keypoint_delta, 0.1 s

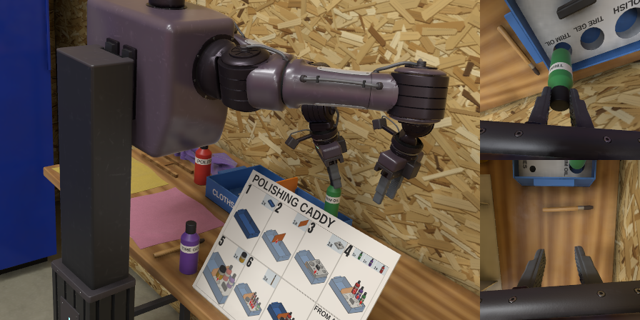R 388 624 1326, -14 98 15, 74 0 67, 40. L 304 674 1498, 34 94 4, -13 0 99, 24. Base. Camera 846, 3 39 92, 100 -8 0

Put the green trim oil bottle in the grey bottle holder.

R500500500 L500511500504500476497500524 B500500500
